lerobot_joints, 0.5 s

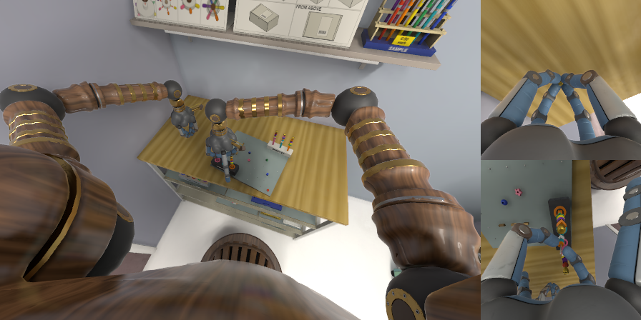R joints 4 85 -100 99 83 -80 -16, 526 183 958, 0 0 -100, -38 92 0, 16, tips 0 -18 163, 137 0 165, 0 18 163, -136 0 165. L joints 61 89 -111 93 87 -68 122, 684 440 900, 0 0 -100, -3 -100 0, 8, tips 0 13 177, 13 0 178, 0 -14 178, -14 0 178. Torso joints 387. Base. Camera 106 17 1617, 53 10 -84, 19 -98 0
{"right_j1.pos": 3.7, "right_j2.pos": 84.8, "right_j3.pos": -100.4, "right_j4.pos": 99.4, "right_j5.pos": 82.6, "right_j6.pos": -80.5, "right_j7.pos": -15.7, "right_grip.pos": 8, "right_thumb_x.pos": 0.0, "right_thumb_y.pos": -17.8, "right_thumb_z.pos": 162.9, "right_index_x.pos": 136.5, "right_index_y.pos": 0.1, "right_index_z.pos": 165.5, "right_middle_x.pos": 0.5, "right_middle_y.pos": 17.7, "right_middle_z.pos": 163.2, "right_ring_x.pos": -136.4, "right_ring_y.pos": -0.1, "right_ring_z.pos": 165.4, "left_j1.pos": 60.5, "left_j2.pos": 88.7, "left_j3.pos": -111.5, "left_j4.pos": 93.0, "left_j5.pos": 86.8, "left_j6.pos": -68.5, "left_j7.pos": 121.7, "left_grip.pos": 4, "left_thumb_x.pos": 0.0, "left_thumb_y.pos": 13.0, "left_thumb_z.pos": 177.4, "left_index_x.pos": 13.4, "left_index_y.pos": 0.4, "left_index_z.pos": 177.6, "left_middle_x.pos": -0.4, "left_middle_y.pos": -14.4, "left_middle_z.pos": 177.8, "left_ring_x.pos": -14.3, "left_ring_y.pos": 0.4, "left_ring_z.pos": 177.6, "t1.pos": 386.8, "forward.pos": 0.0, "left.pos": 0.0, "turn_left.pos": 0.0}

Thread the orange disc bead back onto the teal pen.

{"right_j1.pos": 4.4, "right_j2.pos": 87.0, "right_j3.pos": -97.2, "right_j4.pos": 100.7, "right_j5.pos": 85.2, "right_j6.pos": -83.4, "right_j7.pos": -15.8, "right_grip.pos": 10, "right_thumb_x.pos": 0.0, "right_thumb_y.pos": -19.0, "right_thumb_z.pos": 163.0, "right_index_x.pos": 146.8, "right_index_y.pos": 0.1, "right_index_z.pos": 157.4, "right_middle_x.pos": 0.5, "right_middle_y.pos": 19.4, "right_middle_z.pos": 163.4, "right_ring_x.pos": -145.3, "right_ring_y.pos": -0.1, "right_ring_z.pos": 157.6, "left_j1.pos": 60.5, "left_j2.pos": 88.7, "left_j3.pos": -111.5, "left_j4.pos": 93.0, "left_j5.pos": 86.8, "left_j6.pos": -68.5, "left_j7.pos": 121.7, "left_grip.pos": 0, "left_thumb_x.pos": -1.0, "left_thumb_y.pos": 8.9, "left_thumb_z.pos": 175.2, "left_index_x.pos": 8.4, "left_index_y.pos": 0.7, "left_index_z.pos": 175.1, "left_middle_x.pos": -0.4, "left_middle_y.pos": -9.4, "left_middle_z.pos": 174.7, "left_ring_x.pos": -10.4, "left_ring_y.pos": -0.2, "left_ring_z.pos": 175.6, "t1.pos": 386.9, "forward.pos": 0.0, "left.pos": 0.0, "turn_left.pos": 0.0}
